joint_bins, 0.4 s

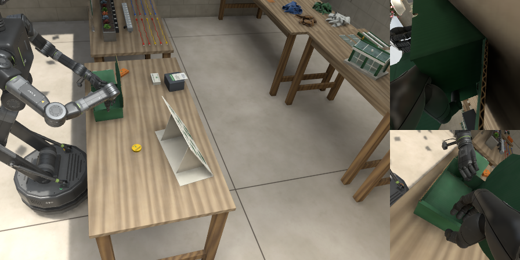R joints 56 35 -62 79 96 -76 -64, 461 -129 114, -5 0 -100, -14 99 0, 30, tips 15 24 124, 21 69 125, 4 69 125, -12 70 122, -27 72 110. L joints 9 38 -44 105 -2 -17 -36, 470 129 53, 90 10 -42, -11 99 0, 0, tips 17 -37 107, 19 -51 109, 6 -46 62, -10 -43 56, -22 -41 51. Torso joints 376. Base. Camera 597 -1570 1324, 20 69 -70, 98 -19 9

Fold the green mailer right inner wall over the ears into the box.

128 129 128 128 128 128 127 79 128 128 128 128 128 128 128 128 128 128 128 128 128 128 128 128 128 128 128 128 128 128 0 128 128 128 128 128 128 128 128 128 128 128 128 128 128 128 128 128 128 128
